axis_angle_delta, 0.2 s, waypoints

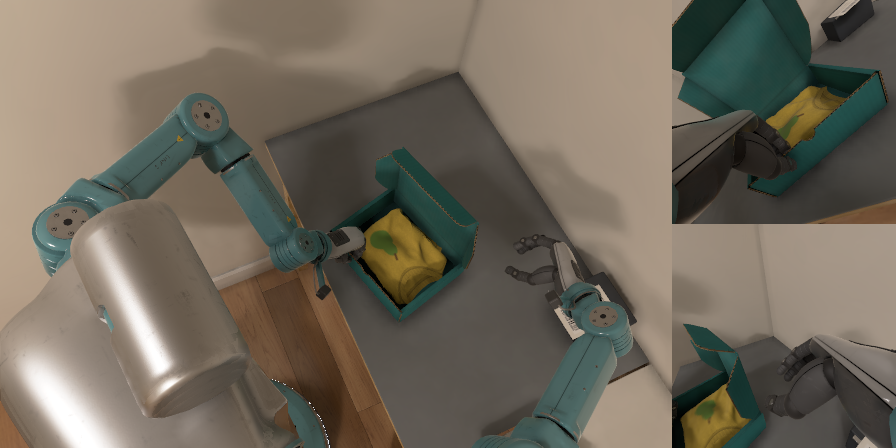R 624 -191 220, -22 70 -68, 94 35 5, 33, tips 15 23 124, 21 71 125, 4 71 125. L 452 70 55, 10 -2 -99, -99 10 -10, 0, tips 15 -42 124, 21 -55 125, 4 -55 125. Base. Camera 89 -273 1254, 30 32 -90, 73 -68 0

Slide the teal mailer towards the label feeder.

right position: 0.0 0.1 0.0; gripper: 3.3; thumb: 0.0 0.1 0.0; index: 0.0 0.0 0.0; middle: 0.0 0.0 0.1
left position: -0.4 -0.9 0.0; rotation: -0.01 -0.04 1.00 0.4; thumb: 0.2 -1.5 -0.6; index: -0.1 1.0 -0.4; middle: 0.0 0.5 -0.2
base: 0.0 0.0 0.0
